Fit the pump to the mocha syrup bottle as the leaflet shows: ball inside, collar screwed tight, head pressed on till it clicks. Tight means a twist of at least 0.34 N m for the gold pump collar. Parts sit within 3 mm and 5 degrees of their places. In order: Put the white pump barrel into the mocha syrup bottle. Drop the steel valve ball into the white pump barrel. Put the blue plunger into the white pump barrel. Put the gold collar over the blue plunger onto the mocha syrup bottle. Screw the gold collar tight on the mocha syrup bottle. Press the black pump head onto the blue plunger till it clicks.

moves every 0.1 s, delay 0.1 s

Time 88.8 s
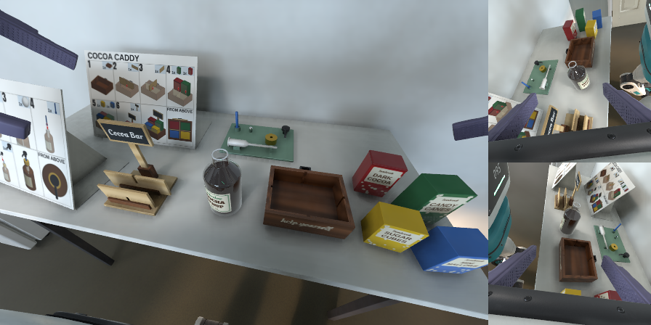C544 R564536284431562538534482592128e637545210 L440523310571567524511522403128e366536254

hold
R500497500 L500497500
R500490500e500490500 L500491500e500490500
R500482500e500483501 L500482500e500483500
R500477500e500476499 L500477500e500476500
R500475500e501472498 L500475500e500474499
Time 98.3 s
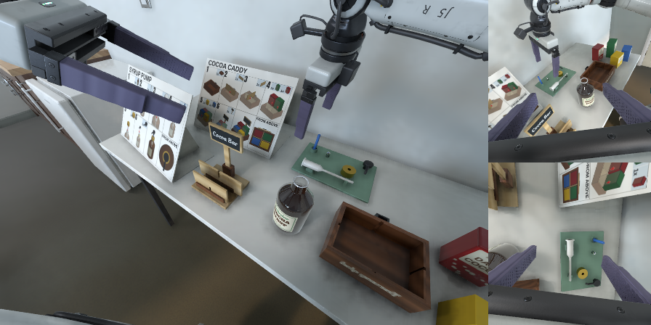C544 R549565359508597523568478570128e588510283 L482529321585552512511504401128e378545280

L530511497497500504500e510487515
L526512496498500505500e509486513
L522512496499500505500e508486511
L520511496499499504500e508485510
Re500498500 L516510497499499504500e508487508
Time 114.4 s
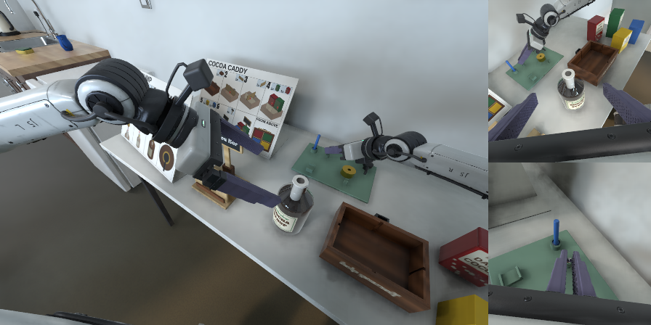C544 R583611383478566572596499530010e619547265 L513566312575566510513500401128e391539295

R484475480499497500500
R478474472499496500500
R474474466499496500500e514484482
R472474463499496500500
R471474463498496500500
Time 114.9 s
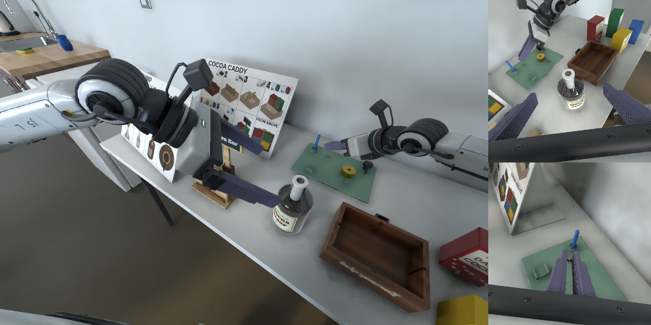C544 R574597371475566571594499534010e625540258 L513566312575566510513500401128e390539295

R471475463498496500500
R471474463499496500500
R471474462498494499500
R470475462497491499500e503485493
R470475462497488499500
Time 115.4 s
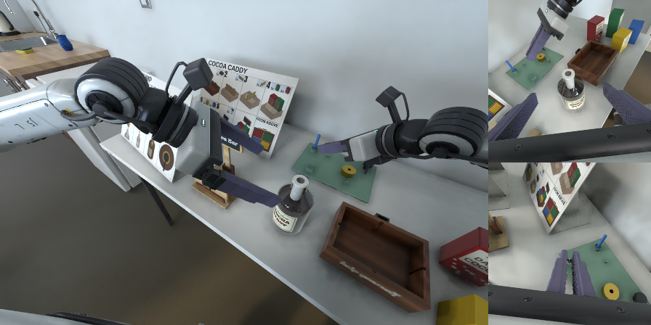C544 R558582350471568567591499541010e629534250 L513566312575566510513500401128e391539295

R469475461497486498500
R469475461496485498500
R469476461496484498500
R469481462496484498500
R471487464496485499500e497489503
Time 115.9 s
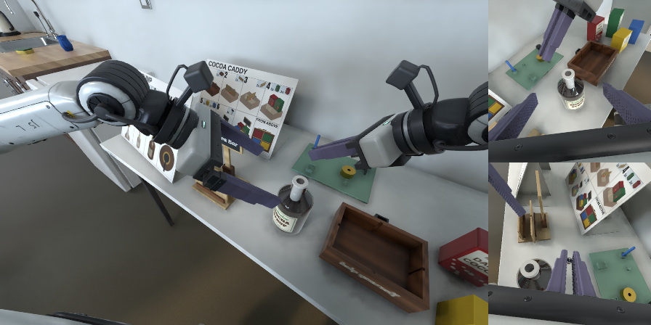C544 R542569329458572555578498562010e630528248 L513566312575566510513500401128e391539295

R478495472497488499500
R485503481498492499500
R492507490
R497507496
hold
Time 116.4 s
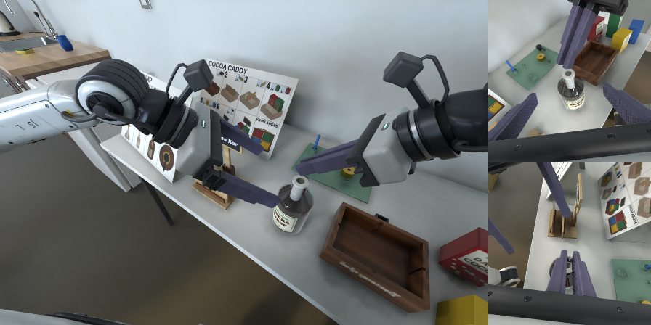C544 R532567316451576543566500575010e629525249 L513566312575566510513500401128e391539295

R500501500
hold
hold
R500502501
R500504500
R500506500
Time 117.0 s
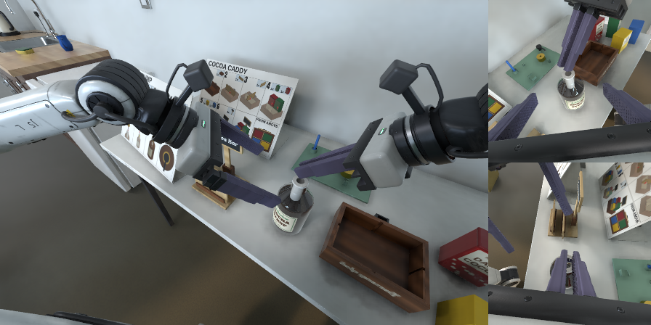C544 R531568316451576543566500575010e629525249 L513566312575566510513500401128e391539295

R500508500
R500508500
R500507500
R500504500
R500502500500499500514
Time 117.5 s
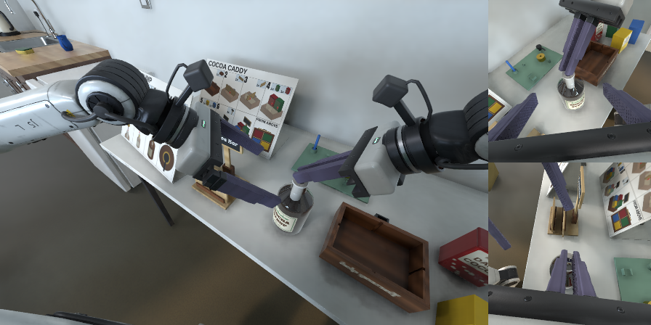C544 R531572316451576543566500575010e629527249 L513566312575566510513500401128e391539295

hold
hold
hold
hold
hold
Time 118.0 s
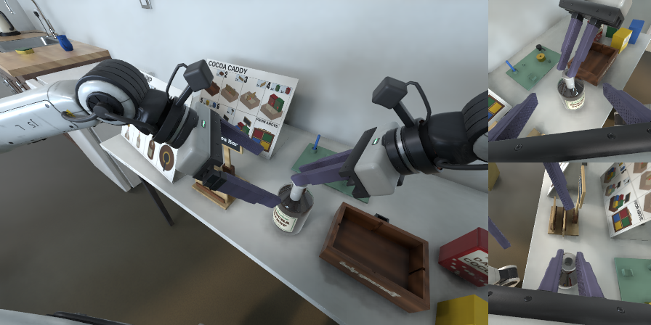C544 R531572316450576543565500576024e629527249 L513566312575566510513500401128e391539295

hold
hold
R501496498
R503491497
R506484496500501500500
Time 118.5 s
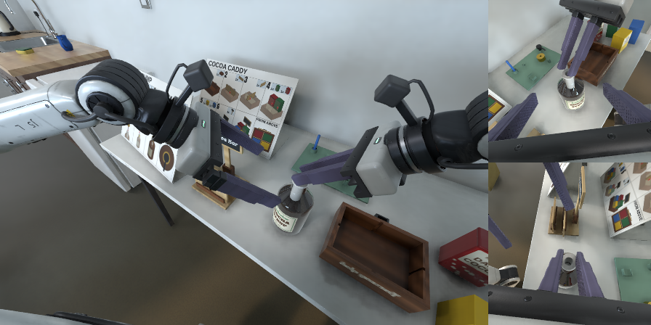C544 R532571315450576543565500576024e630527249 L513566312575566510513500401128e391539295

R509480496
R513482504500503500500
R516487516500507500508
R518498529500510500500
R519507539500513500500e495499510
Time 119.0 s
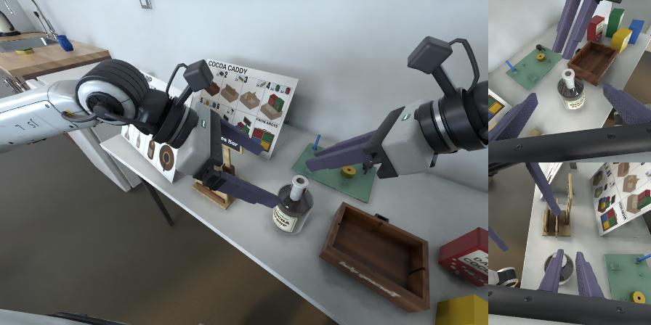C544 R538563319454575547571500571024e631525246 L513566312575566510513500401128e391539295

R520514544500515500500e494500513
R521517545500515500500e493502515
R521519545500515500500
R521520545501516500500
R521521544501516500500
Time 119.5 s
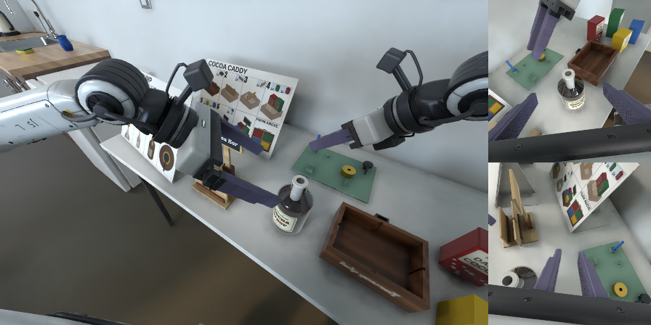C544 R550571343468576557587500549032e627526253 L513566312575566510513500401128e391539295

R522521543501516500500
R523521543501516500500
R523522542501515500500e485504520
R523522542501515499500e483505521
R522521541501515499500e481509522
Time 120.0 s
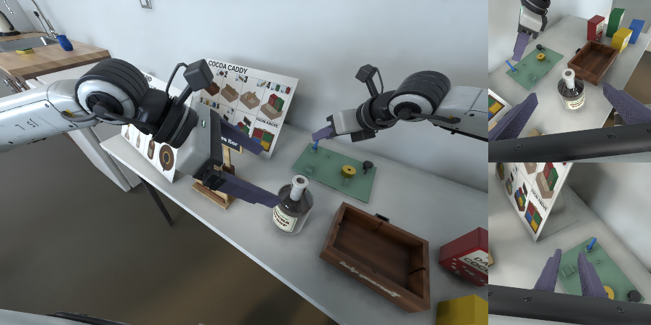C544 R562583367485576564598500522032e620529264 L513566312575566510513500401128e391539295

R521521538501514500500e481510520
R519519534501513500500
R514513525501510500500
R508507516501506500500
R504504508
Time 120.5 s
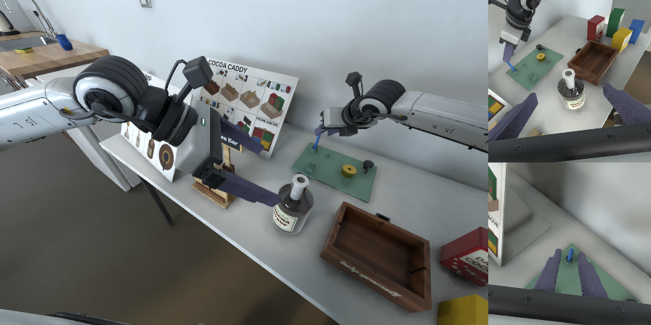C544 R572591384500575566600500500032e610533275 L513565312575566510513500401128e391539295

R501502502500501499500
hold
hold
R500502501
R500506503
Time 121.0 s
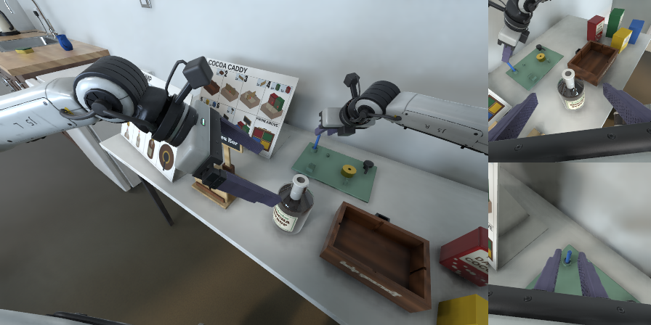C544 R572592385502575566600500498032e608534276 L513565312575566510513500401128e391539295

R500512506
R501515508
R501517509
R500517509
R500514507
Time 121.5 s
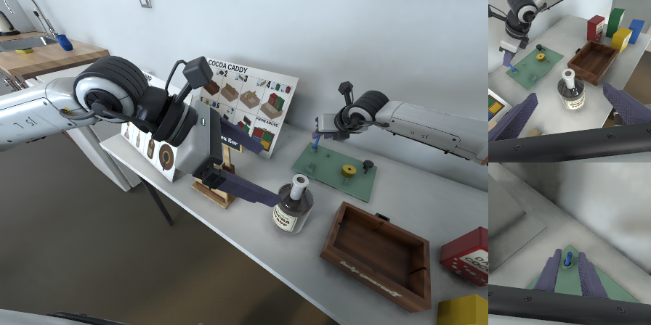C544 R573600389502576565600500498032e605537278 L513565312575566510513500401128e391539295

R500512505
R501508504
R500506503
R500504502
R500502501
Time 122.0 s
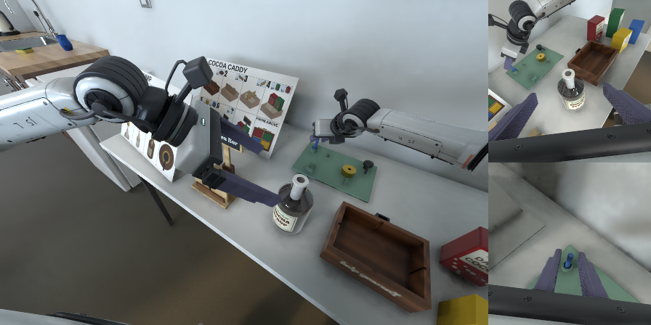C544 R573605392502575566600500498032e603541280 L513565312575566510513500401128e391539295

hold
R500500500500500500468
hold
hold
hold
hold
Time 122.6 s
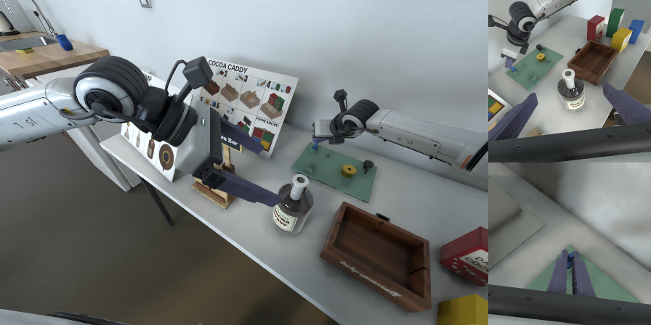C544 R573605392502575566600500498009e602541280 L513565312575566510513500401128e391539295

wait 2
R500499500
R500498500
R500496500
R500494500
R500493500
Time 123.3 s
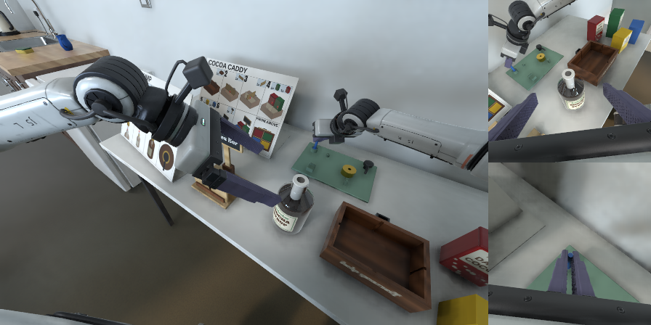C544 R573604392502575566600500498008e602541280 L513565312575566510513500401128e391539295

R500493500
R500492500
R500491500
R500492500
R500495500
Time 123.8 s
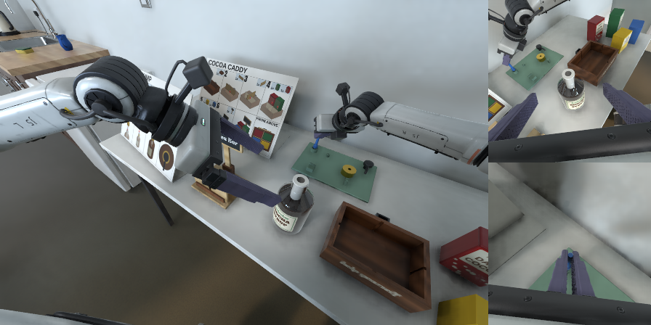C544 R573600392502575566600500498008e603539280 L513565312575566510513500401128e391539295

hold
hold
hold
R499497499
R497492496500498500500
R493486488500495500500
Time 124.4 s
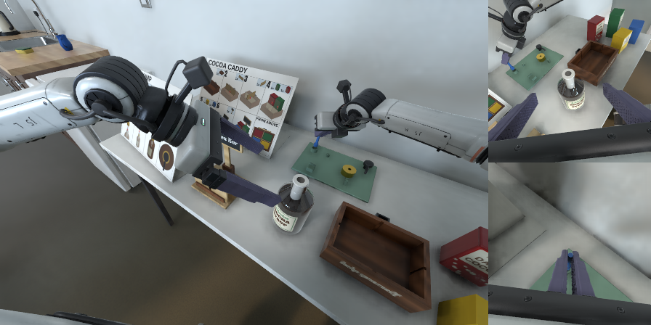C544 R572598392502575566600500498008e603538280 L513565312575566510513500401128e391539295

R488481479500492501500
R483476469500489501500e522485483
R479474462500486500500
R477473459499484500500
R476474458499484500500
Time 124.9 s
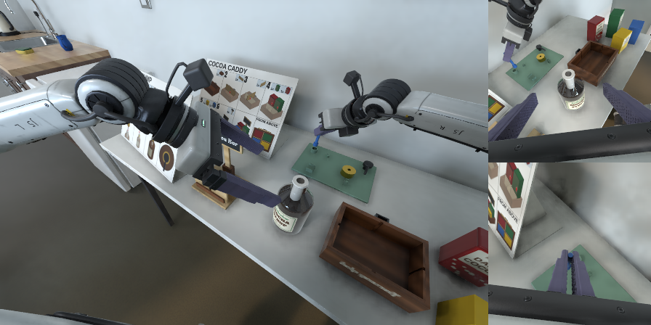C544 R565588378490575566599500515008e613533272 L513566312575566510513500401128e391539295

R476473458499484500500
R476473458499484500500
R476474457499483500500
R476475457499483501500e511488482
R476475457499484501500e509489484
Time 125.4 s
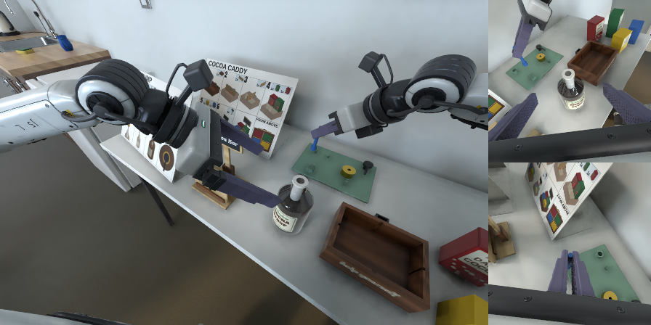C544 R552573355472575560590499544008e623528260 L513566312575566510513500401128e391539295

R475475456499484500500
R475477455499483500500
R476479455499483500500
R477484456499485500500
R478490459499487500500
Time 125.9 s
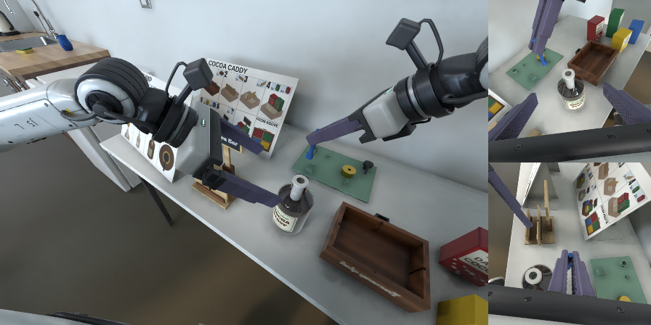C544 R539560331455575548573499569008e627523253 L513566312575566510513500401128e391539295

R483498468499490501500
R489505478499493501500e503499494
R494507489500496500500e502500497
R497506496
R500505500
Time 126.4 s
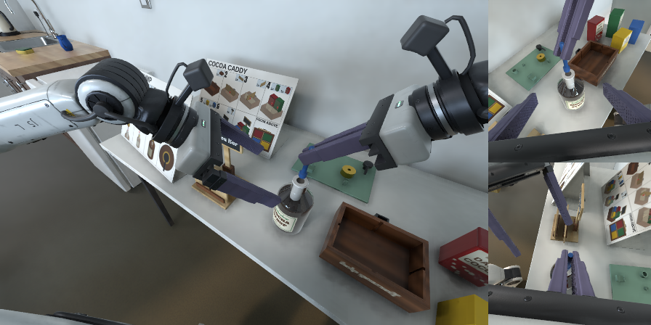C544 R531559316448575540561500579008e629523250 L513566312575566510513500401128e391539295

hold
R500500500
hold
R500500500
R500501500
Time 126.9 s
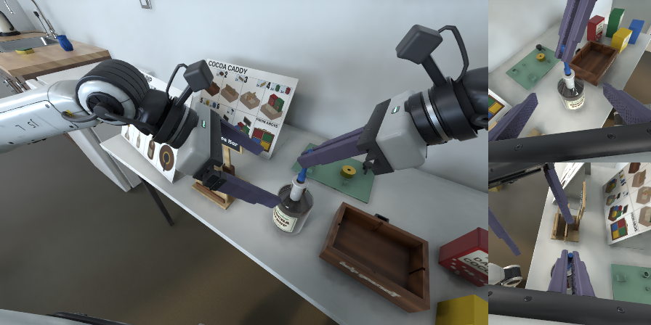C544 R531560316448575540561500579008e629524250 L513566312575566510513500401128e391539295

R500503500
R499504500499500500500
R500505500
R500505500
R500505499
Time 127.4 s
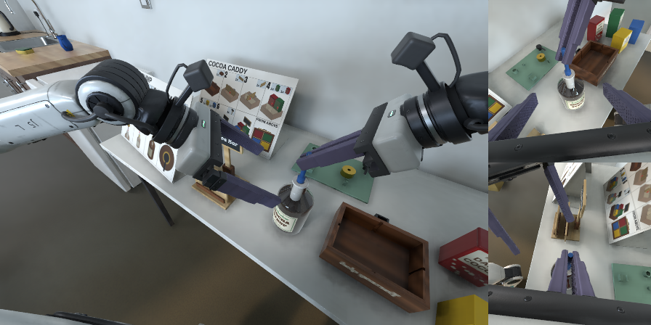C544 R531562316448576539561500579008e629524250 L513566312575566510513500401128e391539295

R500505499
R500505500
R500505501
R500505500
R500505500
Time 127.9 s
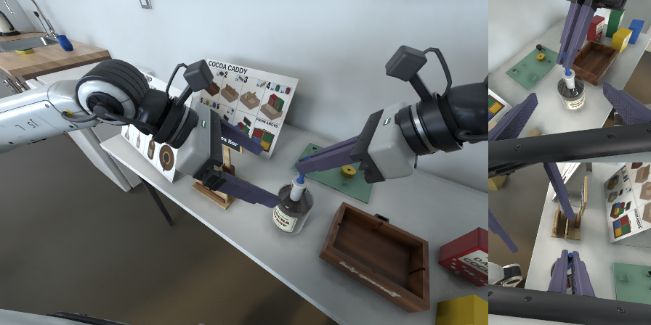C544 R531565316448576539561500579008e629526250 L513566312575566510513500401128e391539295

R500505500
R500505500
R500505500
R500505500
R500505500
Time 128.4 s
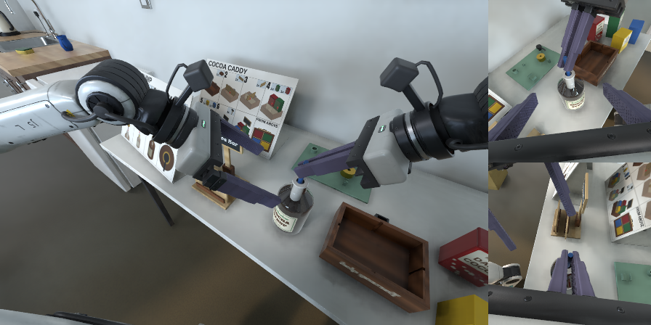C544 R531568316448576539561500579008e629527250 L513566312575566510513500401128e391539295

R500505500
R500505500
R500504500
R500503500500500500520
R500502500
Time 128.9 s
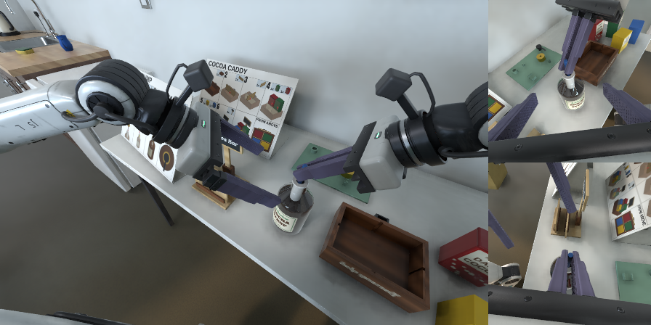C544 R531571316448576540561500579008e629528250 L513566312575566510513500401128e391539295

hold
hold
hold
hold
R502496498
R504491497
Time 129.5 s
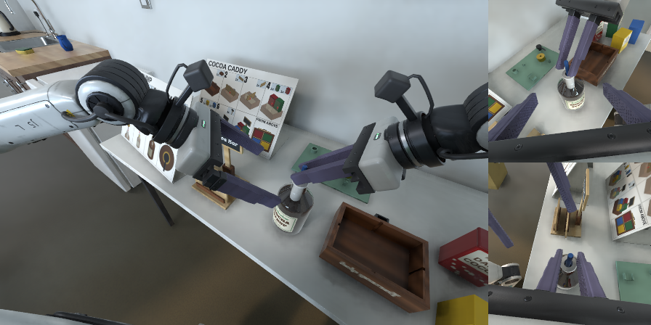C544 R531571316448576539561501579028e629528250 L513566312575566510513500401128e391539295

R507483496
R511479496500499499500
R518481502499496497500
R524486510499494495534
R529496519498491492500
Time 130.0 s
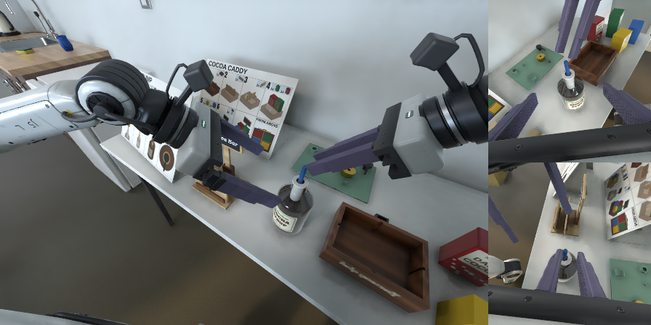C544 R538562316449577537558499582028e631526246 L513566312575566510513500401128e391539295

R533506526497489489500e493495514
R535516529497488488500
R535522529497487488500
R535527528497487488500
R535528528498487487500
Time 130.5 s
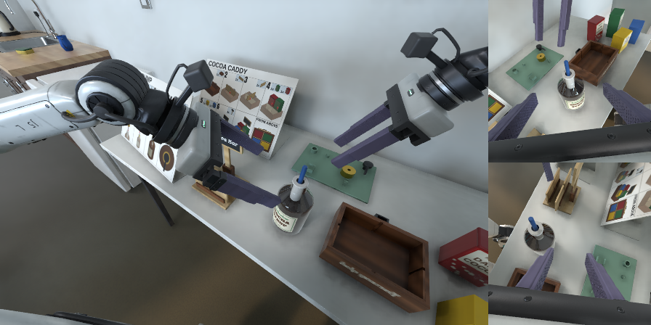C544 R556568330458588522537495593062e627525254 L513566312575566510513500401128e390539295

R535529528498488487500
R534530528498488487500
R533533526498487487500
R533535526498487487500
R532536525498488487500
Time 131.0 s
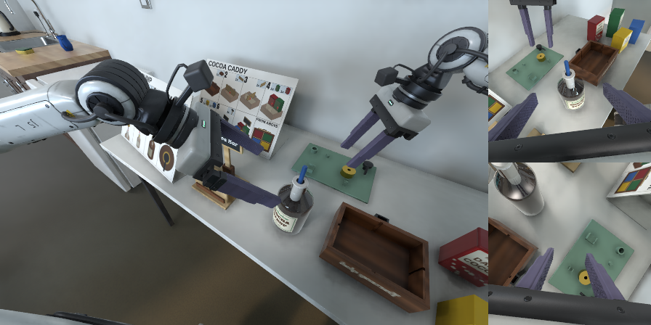C544 R575585344475597508511494599062e618528267 L513566312575566510513500401128e391539295

R531536525498488486500
R530537524498488487500
R528535522499489488500
R522532517499491491500
R514528512500494493500
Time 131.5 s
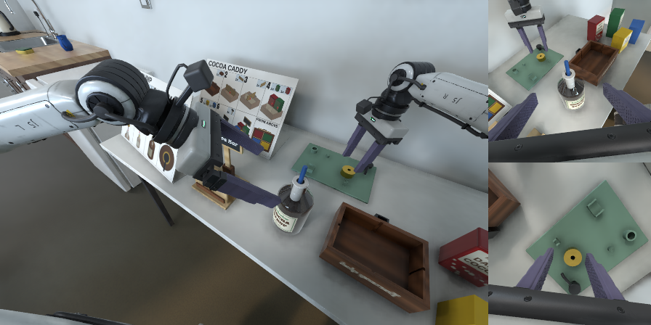C544 R591604356495600500488499599062e602533280 L513566312575566510513500401128e391539295

R507520507
R503512503
R501506501
hold
hold
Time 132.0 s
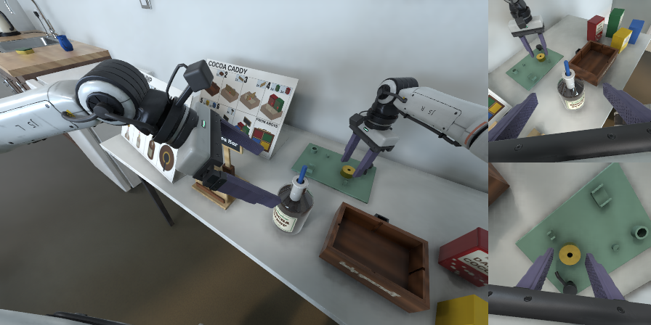C544 R593612359500600500485500599062e596538284 L513566312575566510513500401128e391539295

hold
R500501500
R500502500
R500504500
R501505500
R500506500
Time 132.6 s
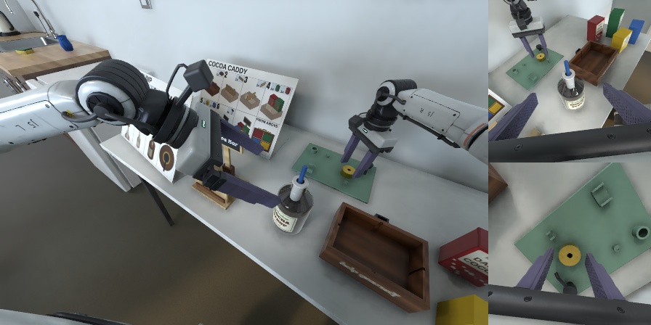C544 R594613359500600500485500599062e597538284 L513566312575566510513500401128e391539295

R500506500
R500505500
R500505500
R500506500
R500506500
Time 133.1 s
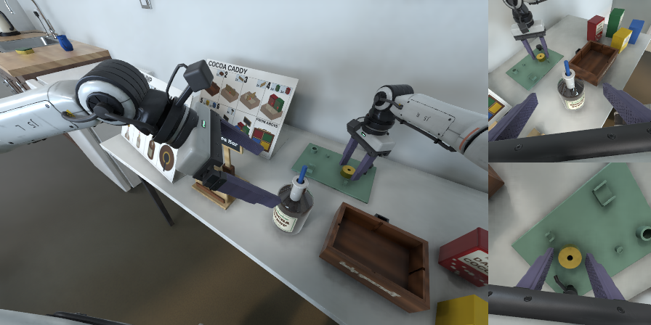C544 R594616359500600500485500599062e596540284 L513566312575566510513500401128e391539295

R500505500
R500504500
R500503500
hold
hold
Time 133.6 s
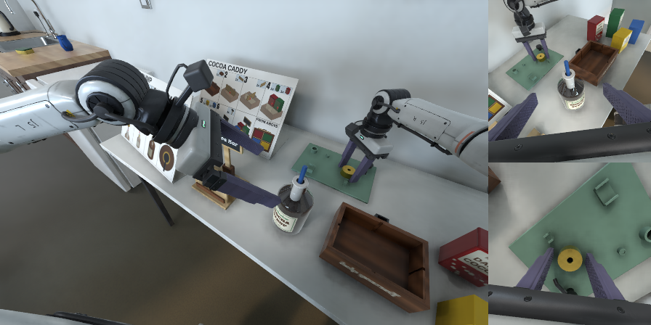C544 R594618359500600500485500599062e596541284 L513566312575566510513500401128e391539295

R500500500500500500460
R500500500500500500460
R500500500500500500460
R500500500500500500460
R500500500500500500490
R500500500500500500490
R500500500500500500490
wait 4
R500497500
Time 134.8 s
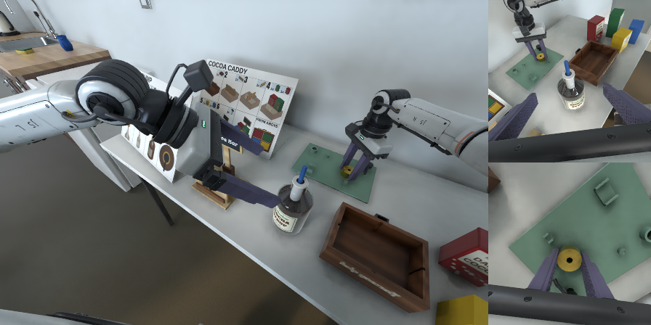C544 R594618359500600500485500599043e596541284 L513566312575566510513500401128e391539295

R500493500
R499486500500499500500
R498481499499498500500
R493475495499496500500
R486469491500492500500
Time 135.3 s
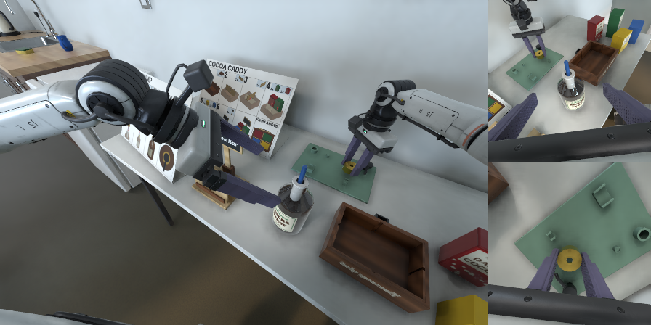C544 R593611358500600500483500598043e596538284 L513566312575566510513500401128e391539295

R480465486500487500500
R474462482499484501500e513478490
R471461480499483501500e510476491
R470461479499482500500
R469461479499481500500
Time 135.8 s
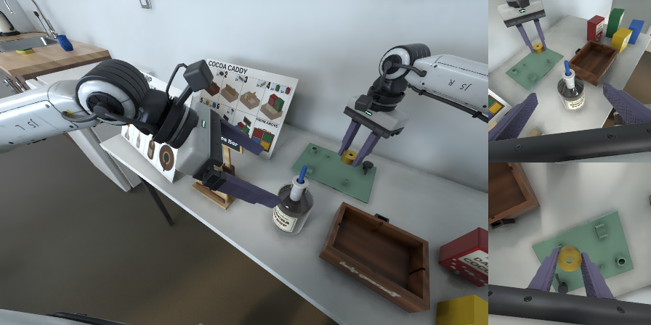C544 R580591350500600501457500590043e604527279 L513566312575566510513500401128e391539295

R468462478499481500500
R466465477499482500500
R465468476499482501500
R464469475499481501500
R463470474499481500500
